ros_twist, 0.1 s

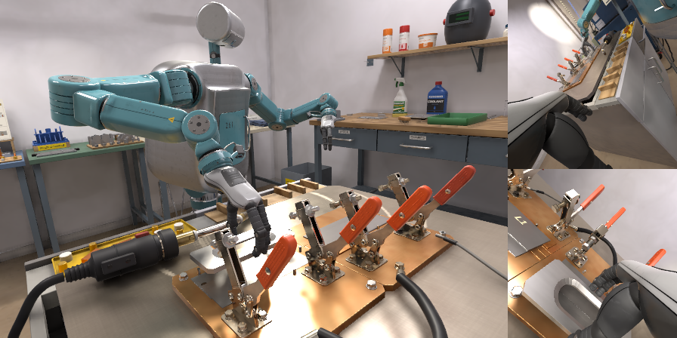R 434 -531 854, 1 -1 -100, 87 -49 1, 70, tips 15 3 125, 21 88 126, 4 88 125. L 424 284 875, 4 -17 -98, -24 96 -18, 96, tips 15 12 123, 21 -106 124, 4 -106 125. Base. Camera 670 -1003 1119, -40 88 -24, 92 40 -6

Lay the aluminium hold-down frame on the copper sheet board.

right_twist: {linear: {x: 0.037, y: -0.025, z: -0.008}, angular: {x: 0.00, y: 0.00, z: 0.00}}
right_gripper: {position: 0.055}
right_thumb: {thumb_x: 0.000, thumb_y: 0.000, thumb_z: 0.000}
right_index: {index_x: 0.000, index_y: 0.000, index_z: 0.000}
right_middle: {middle_x: 0.000, middle_y: 0.000, middle_z: 0.000}
left_twist: {linear: {x: 0.000, y: 0.000, z: 0.000}, angular: {x: 0.00, y: 0.00, z: 0.00}}
left_gripper: {position: 0.096}
left_thumb: {thumb_x: 0.000, thumb_y: 0.000, thumb_z: 0.000}
left_index: {index_x: 0.000, index_y: 0.000, index_z: 0.000}
left_middle: {middle_x: 0.000, middle_y: 0.000, middle_z: 0.000}
cmd_vel: {linear: {x: 0.000, y: 0.000}, angular: {z: 0.00}}
